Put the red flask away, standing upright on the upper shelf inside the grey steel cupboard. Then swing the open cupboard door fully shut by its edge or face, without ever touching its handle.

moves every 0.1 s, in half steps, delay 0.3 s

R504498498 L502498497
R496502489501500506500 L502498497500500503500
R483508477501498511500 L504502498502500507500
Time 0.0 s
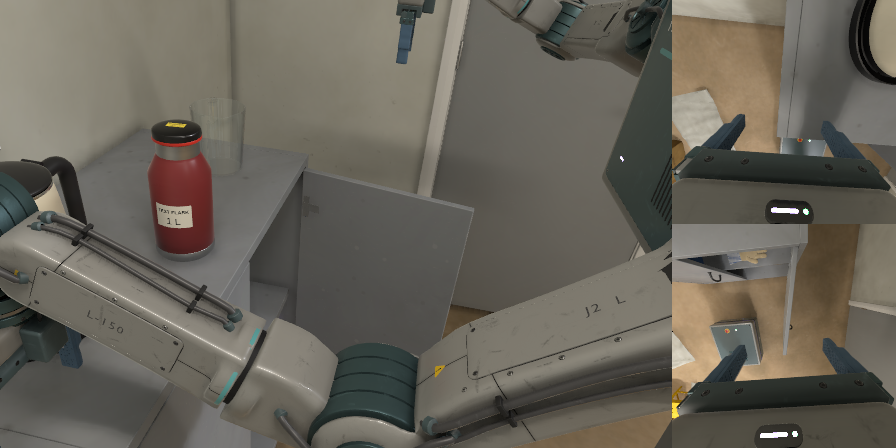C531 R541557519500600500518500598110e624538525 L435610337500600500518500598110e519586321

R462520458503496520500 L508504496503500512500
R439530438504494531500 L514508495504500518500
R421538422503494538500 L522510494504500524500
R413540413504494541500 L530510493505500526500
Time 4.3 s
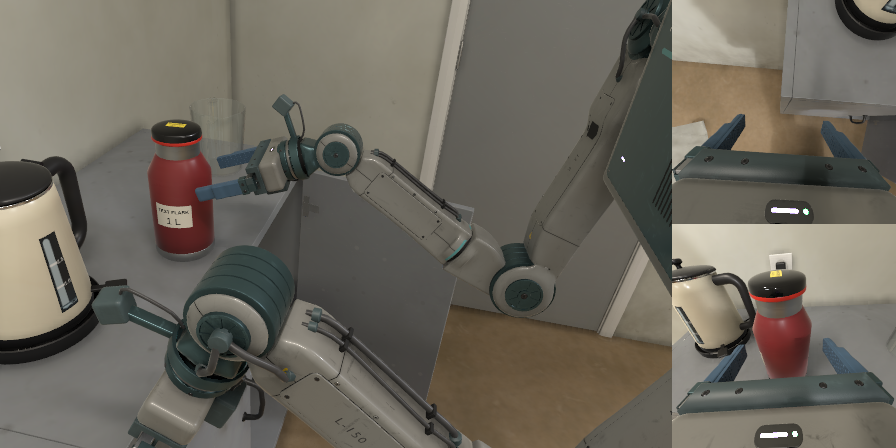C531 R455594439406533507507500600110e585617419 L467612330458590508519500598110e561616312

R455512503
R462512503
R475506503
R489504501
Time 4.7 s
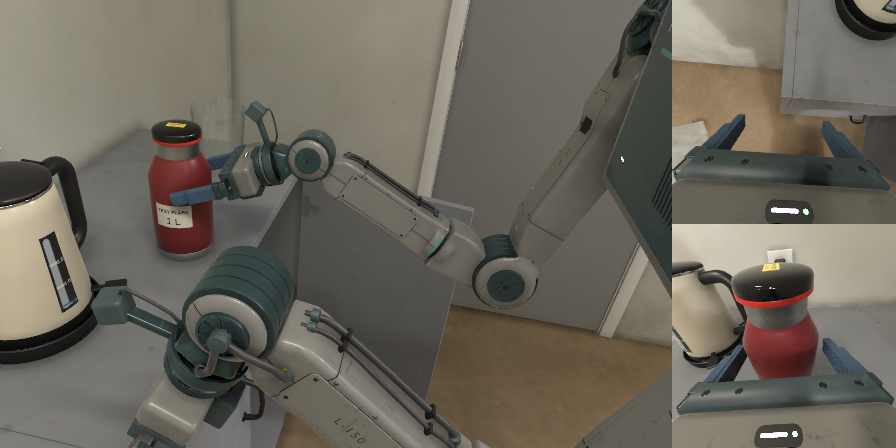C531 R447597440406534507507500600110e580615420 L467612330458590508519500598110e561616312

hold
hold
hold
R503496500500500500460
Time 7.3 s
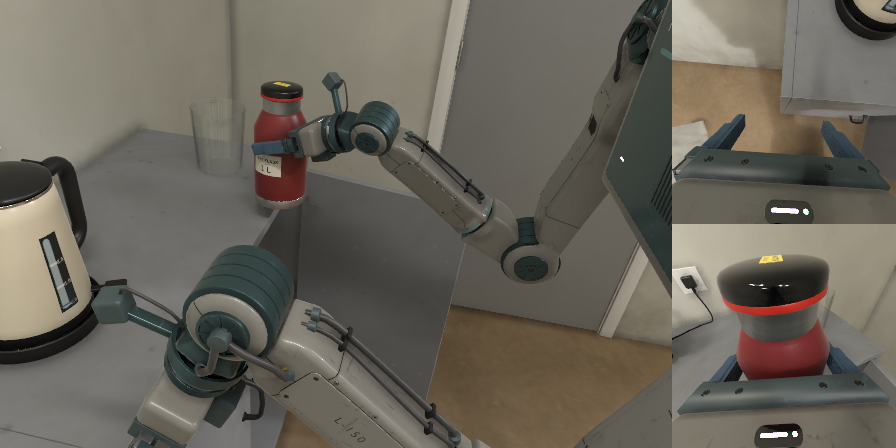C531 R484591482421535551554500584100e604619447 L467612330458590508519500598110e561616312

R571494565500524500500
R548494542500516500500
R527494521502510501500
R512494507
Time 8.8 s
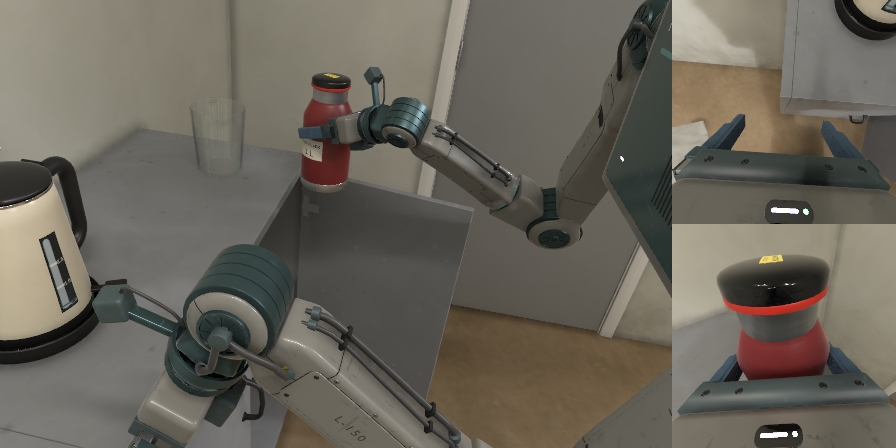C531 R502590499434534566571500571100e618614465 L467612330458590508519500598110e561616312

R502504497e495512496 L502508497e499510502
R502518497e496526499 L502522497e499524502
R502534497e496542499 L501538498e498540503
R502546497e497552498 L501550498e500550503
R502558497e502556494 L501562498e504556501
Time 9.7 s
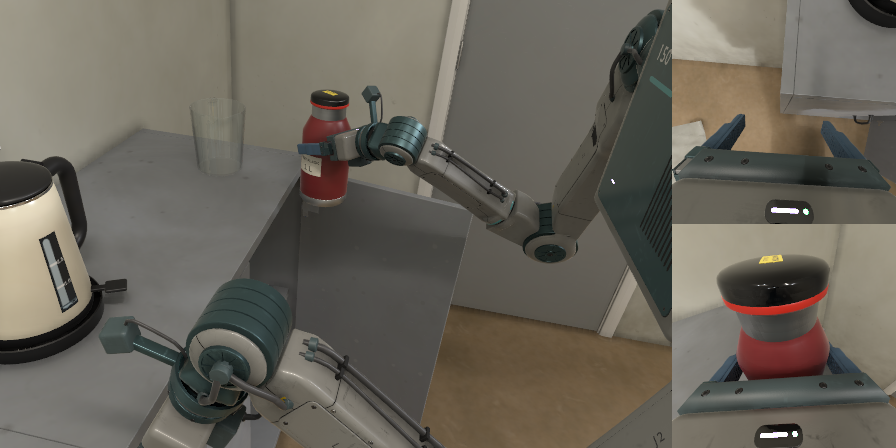C531 R502602499434535566571500571100e619625464 L467623330458590508519500598110e562626312

R502546497e496554499 L501550498e499554502
R502548497e496554499 L501550498e499554502
R502548497e497554500 L502552497e499554502
R502548497e497554500 L504552498e499554502
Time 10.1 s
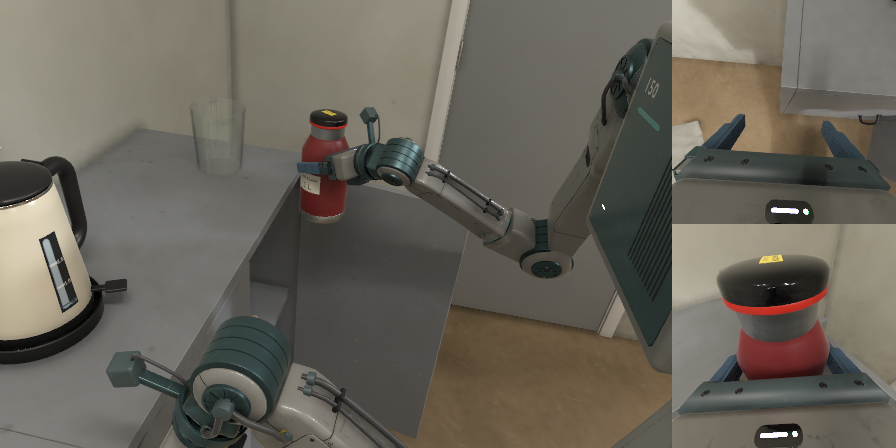C531 R502611499434534566571500571100e619634464 L467632330458590508519500598110e562635312

R504548498e496554499 L504550498e499554502
R504548498e496554499 L501552498e499554502
R504548498e496554499 L501550498e499554502
R502548497e496554499 L501550498e499554502
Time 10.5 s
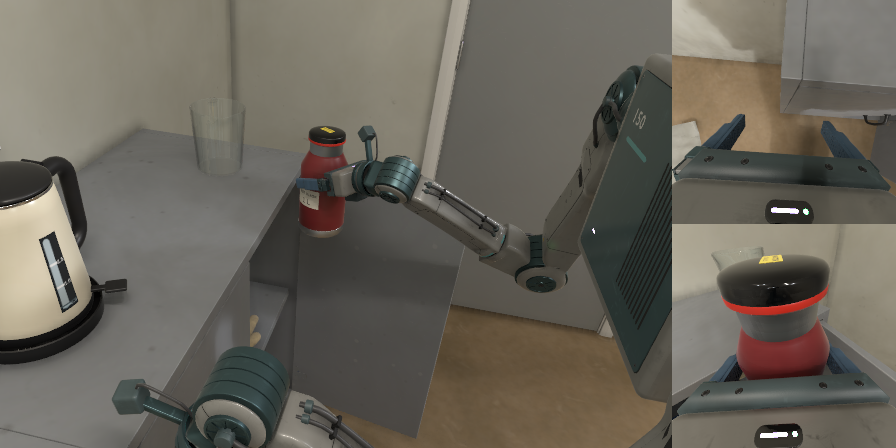C531 R502619499433534566571500571100e619640464 L467640330458590508519500598110e562642312

R502548497e496554499 L502550497e499554502
R502542497e493554502 L502546497e496554502
R501532498e489550504 L502536497e492548501
R501518498e491534505 L501522498e493532502
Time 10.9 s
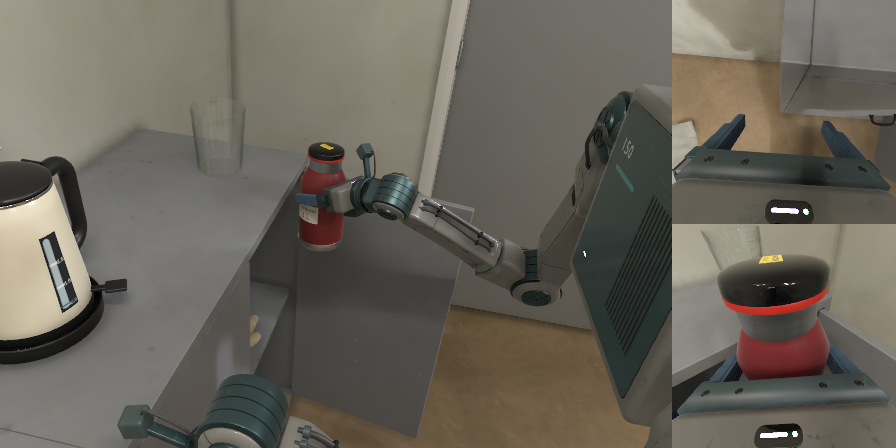C531 R502629499434534566571500571100e619652464 L467650330458590508519500598110e562653312

hold
hold
hold
R502498497
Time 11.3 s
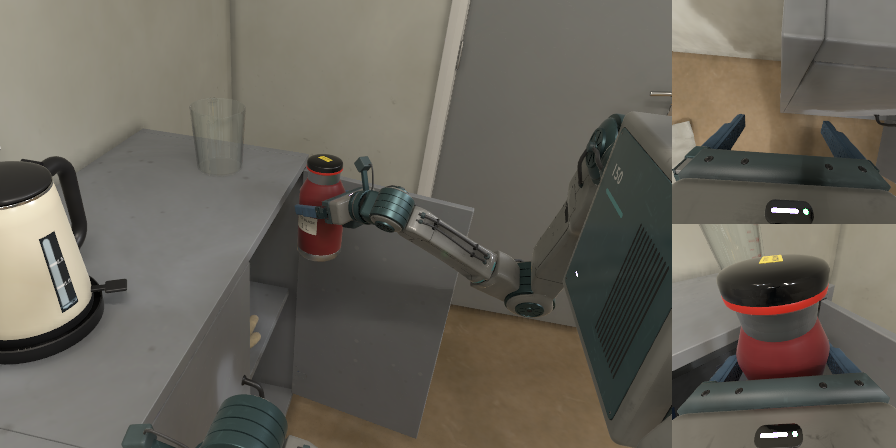C531 R502634499434534566571500571100e618658465 L467655330458590508519500598110e561660312

R502516497
R501542496
R500578493
R499606492
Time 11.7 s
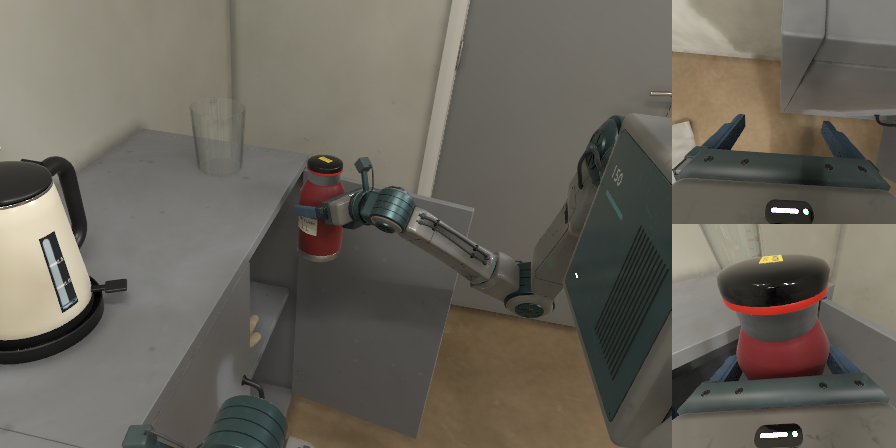C531 R502634499434534566571500571100e618658464 L467655330458590508519500598110e561660312

R500628490
R499638489
R499646489
R499646489
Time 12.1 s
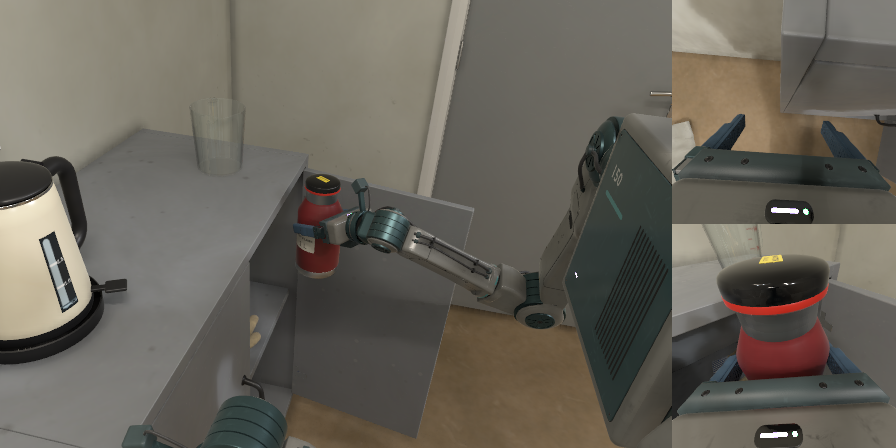C531 R501647498434534567571500571100e622660459 L467655330458590508519500598110e561660312

R494644495
R484636505
R466616524
R447590542
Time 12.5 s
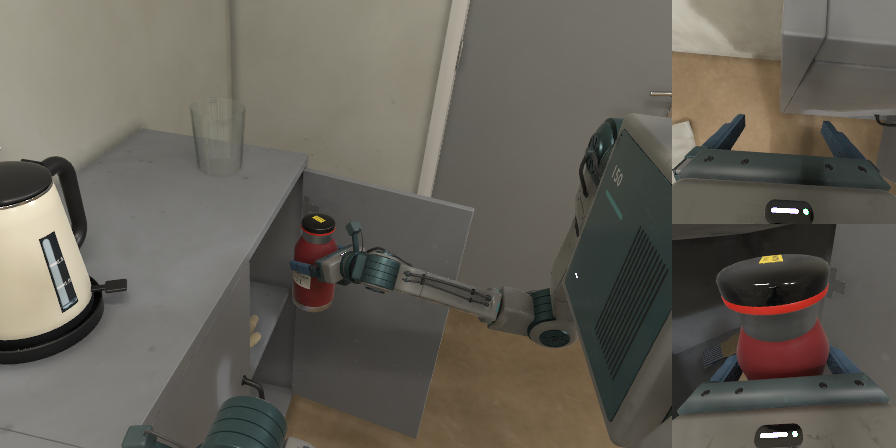C531 R500675497434534567571500571100e626663447 L467655330458590508519500598110e561660312

R434556560
R428530571
R425510574
R424502575
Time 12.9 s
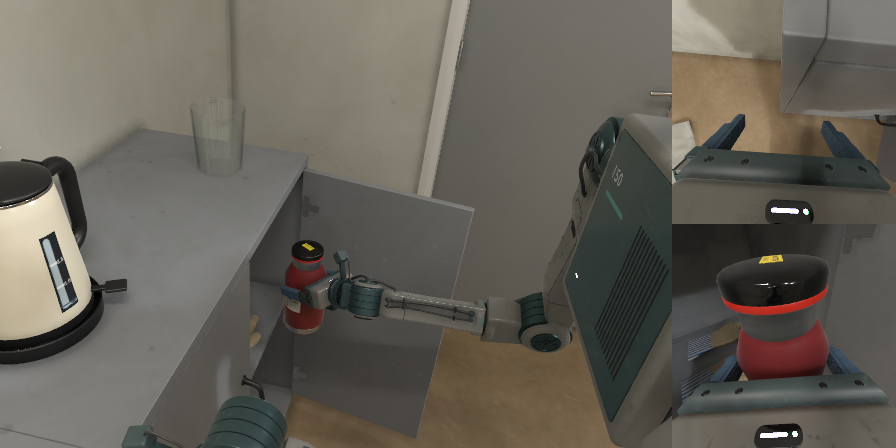C531 R493692503433534566571500571100e617664448 L467655330458590508519500598110e561660312

R424498575
R424498575
R423496577
R424496575
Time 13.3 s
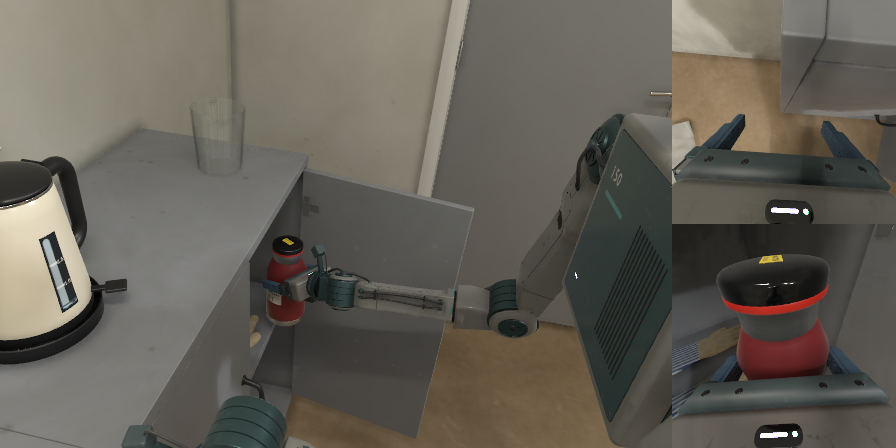C531 R482695514433534566571500571100e607661453 L467655330458590508519500598110e561660312

R428500571
R436506564
R455516546
R475524526
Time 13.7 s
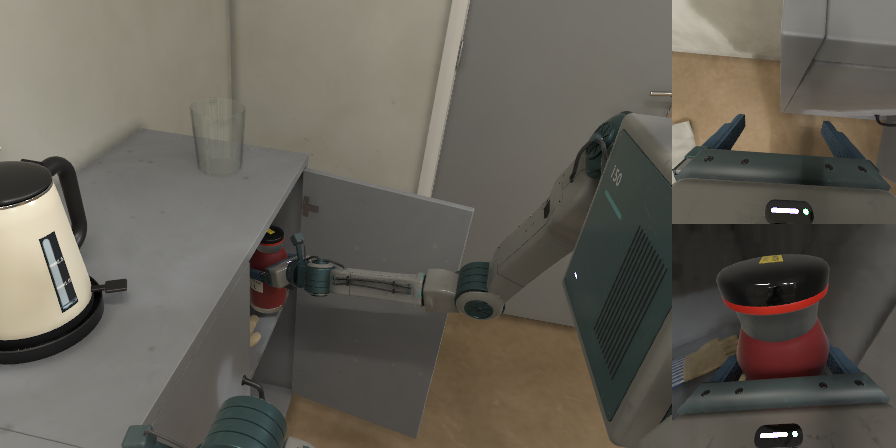C531 R467697528433534566571500571100e586654460 L467655330458590508519500598110e561660312

R493526510
R499522502
R501516498
R501512498
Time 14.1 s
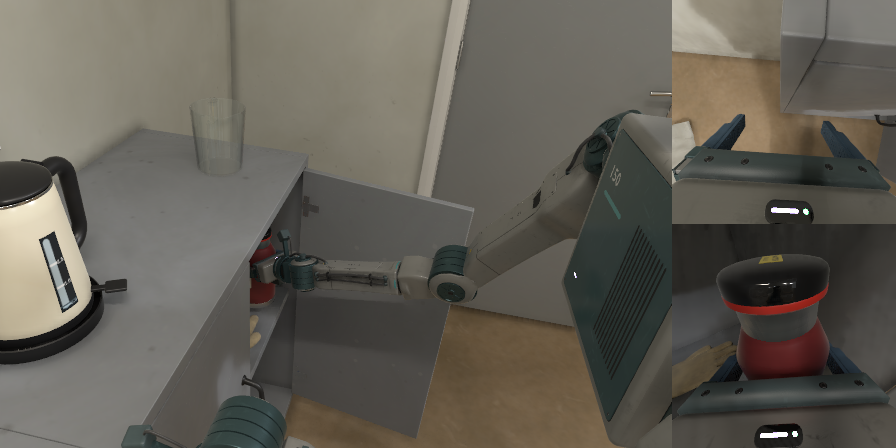C531 R462701534433534566571500571100e575649462 L467655331458590508519500598110e561660312

R501506498
hold
hold
hold
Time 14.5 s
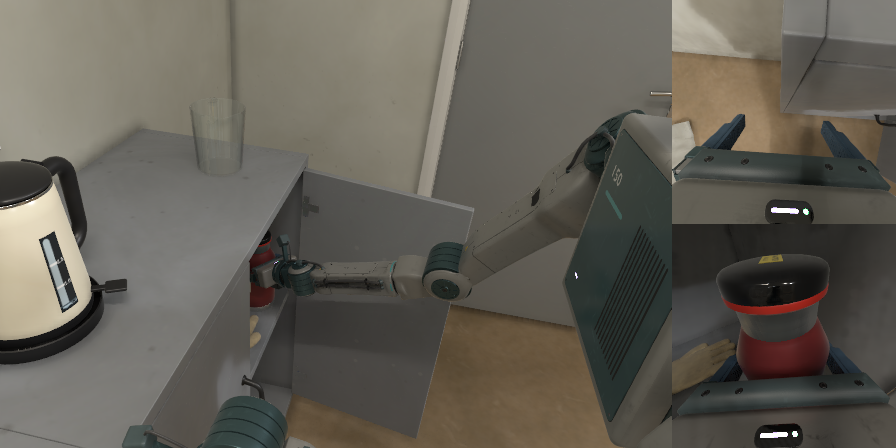C531 R461704534433533567571500571100e573647462 L467655330458590508519500598110e561660312

R503506500498498499500
hold
hold
R503506500498500499500
R503508500498500499510
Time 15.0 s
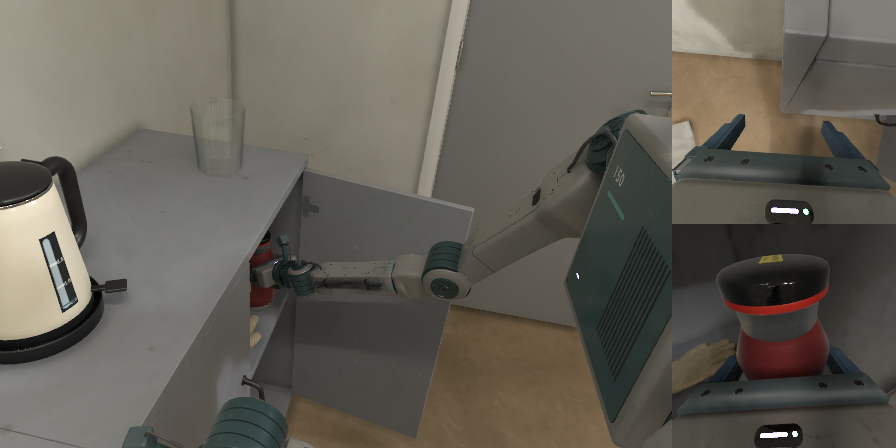C531 R461704534433534566570500571100e572647462 L467655330458590508519500598110e561660312

hold
hold
hold
R508494493
R519486482
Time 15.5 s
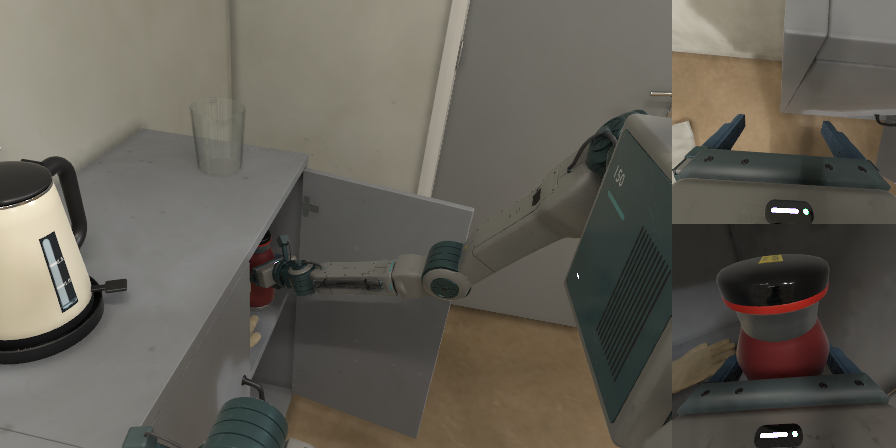C531 R462705534433534566570500571110e572647462 L467655330458590508519500598110e561660312

R533482470
R541480461
R548476454
R554470446
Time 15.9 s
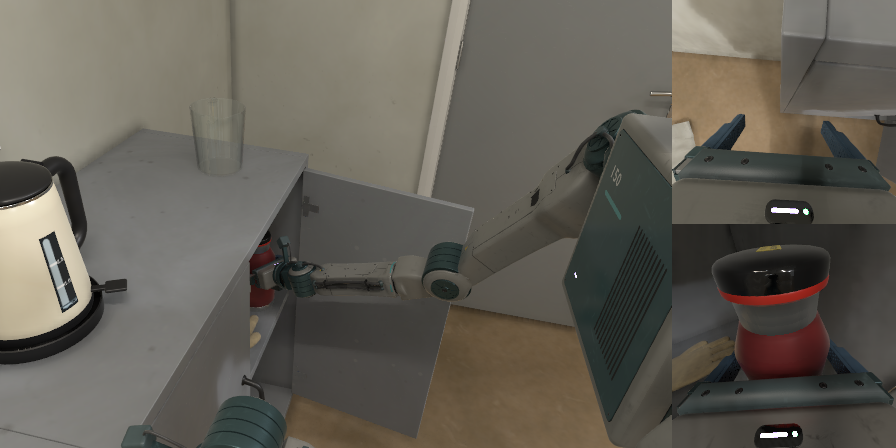C531 R462705533433534566570500571110e574648462 L467655330458590508519500598110e561660312

R560466442
R563462438
R560464442
R548468451
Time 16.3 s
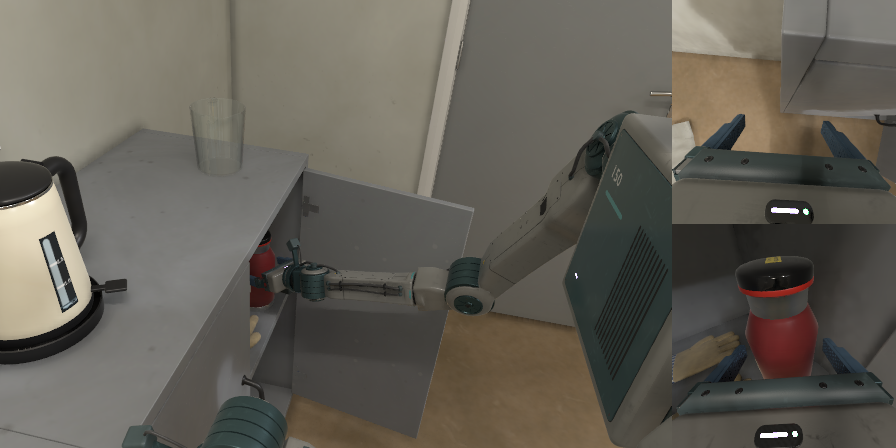C531 R469702526433535566570500571110e587655459 L467655330458590508519500598110e561660312

R533478467
R519486482
hold
hold
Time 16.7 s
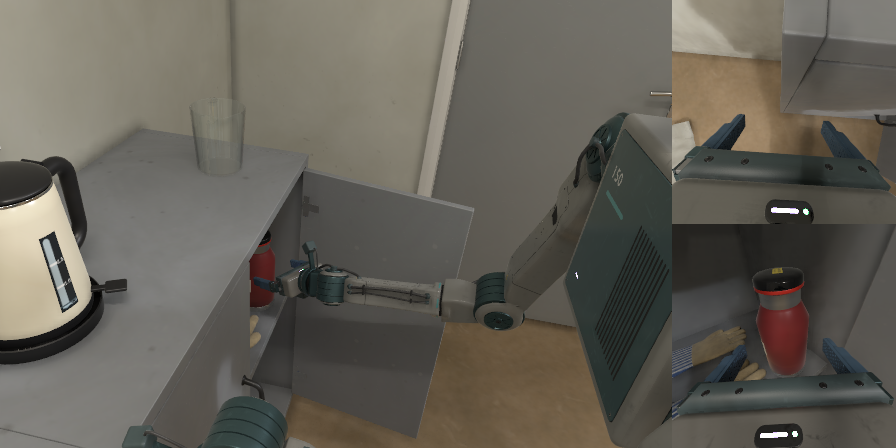C531 R480696516433535566570500571110e603660455 L467655330458590508519500598110e561660312

hold
hold
hold
R500496500
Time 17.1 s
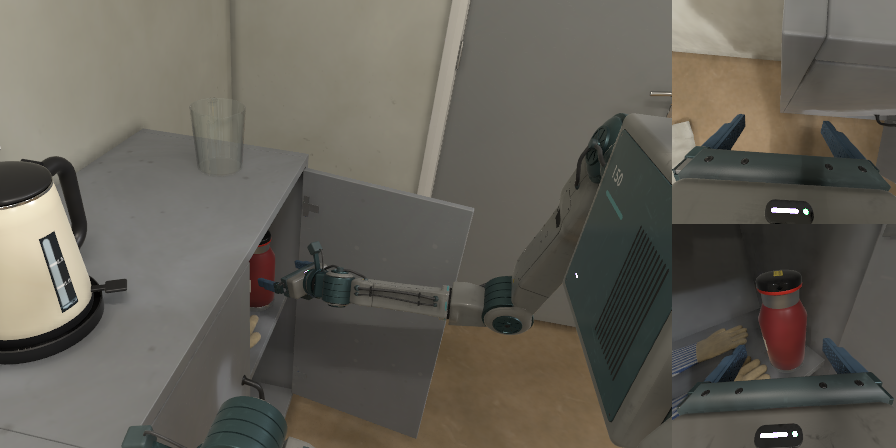C531 R481695514433534566570500571110e604661454 L467655330458590508519500598110e561660312

R499496502
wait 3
R514482498500502500460
R527462498498502499460
R548436497497504498460
R564416499494504495460
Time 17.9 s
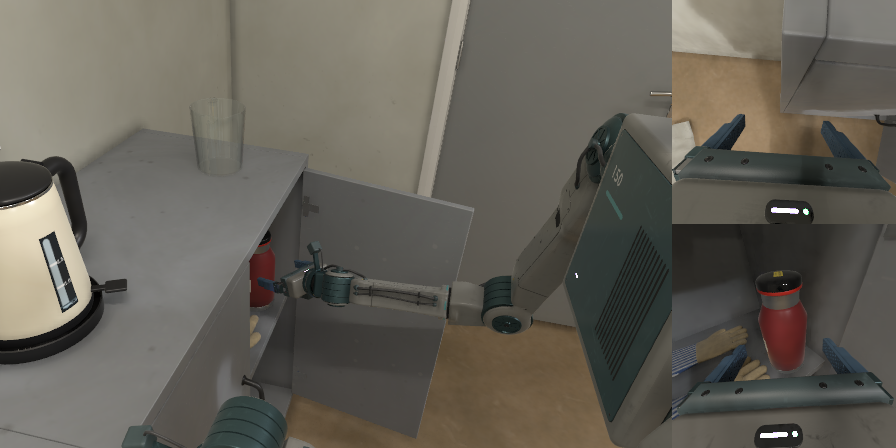C531 R481695515433534566570500571110e604661454 L467655330458590508519500598110e561660312

R575402497492504494460
R580394498492502491460
R581392497491500488460
R582392495490498487460
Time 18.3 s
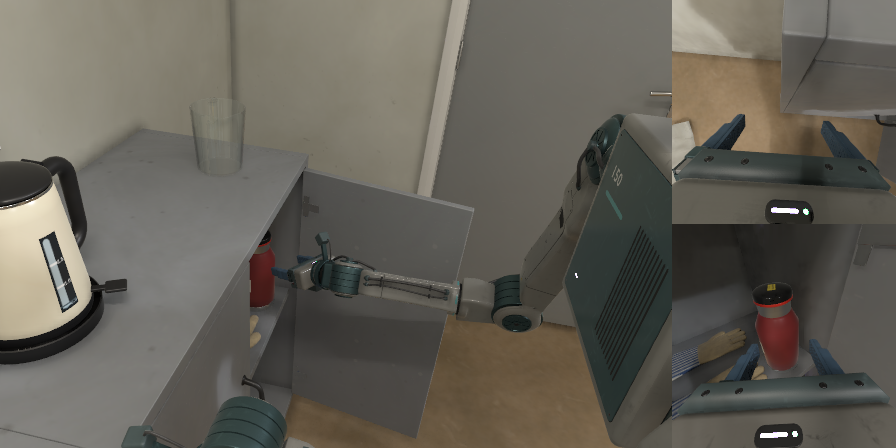C531 R489685515435537567572500569070e614660459 L467655330458590508519500598110e561660312

R580392494489498484460
R579390495489498481470
R577390499489498479500
R576390503487498475500
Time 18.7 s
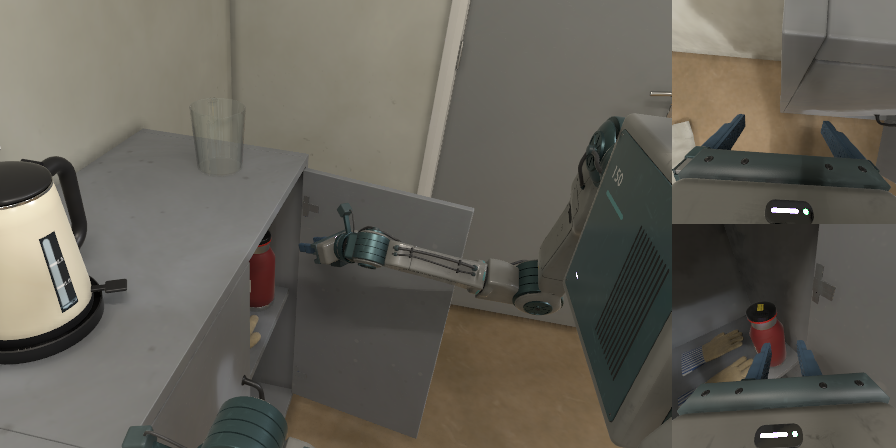C531 R502667514438545564572500569030e627654472 L467655330458590508519500598110e561660312

R571390512486500469500
R566394523486500466500
R560400531485502463500
R556406538484504462500
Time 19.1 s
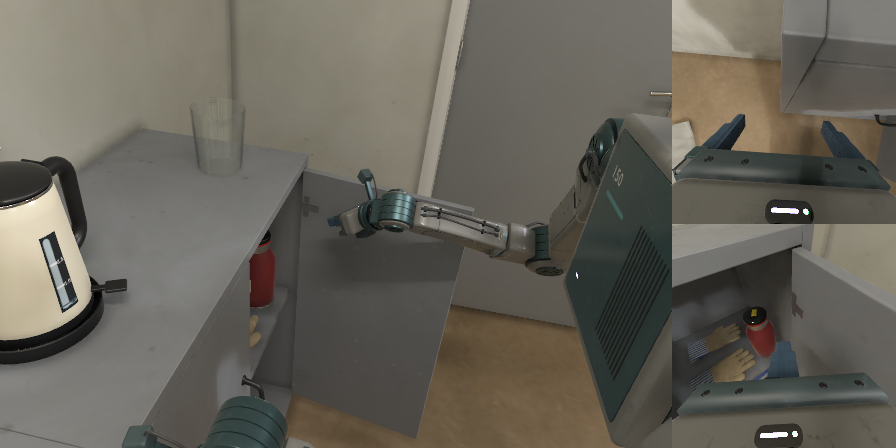C531 R514650514443556560571496571000e633637495 L467655330458590508519500598110e561660312

R555418547483508459500
R555430560482510458500
R555448570482514458500
R554464577482514458500
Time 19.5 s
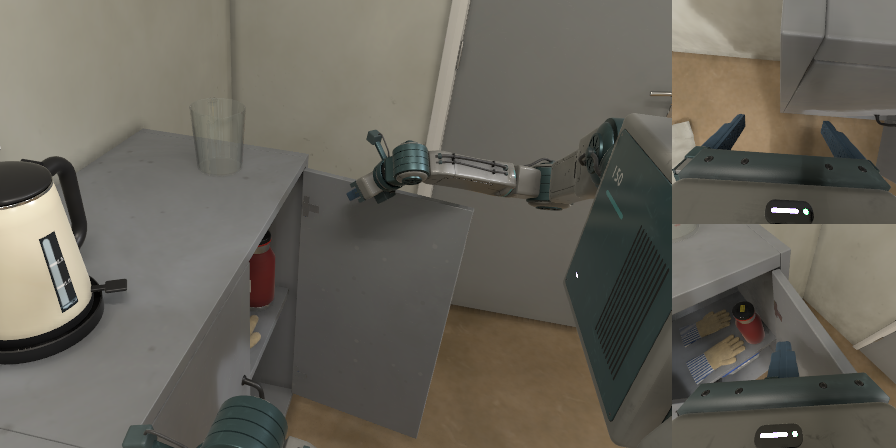C531 R523636518454570555570489571000e633614512 L467655330458590508519500598110e561660312

R553488576481514463500
R552510570480512467500
R547538554480510474500
R542560535480506480500
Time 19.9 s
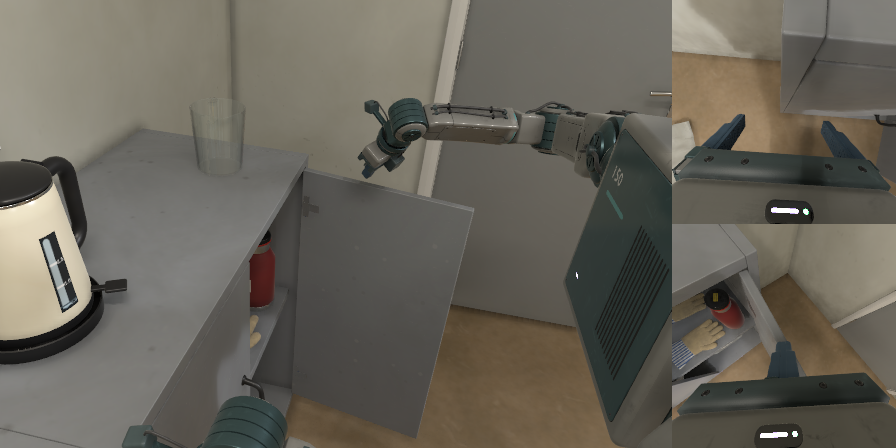C531 R532627531479585549570479568000e632585524 L467655330458590508519500598110e561660312

R532572517481502485500
R526574505480500490500
R520564487479498494500
R512546471478498499500
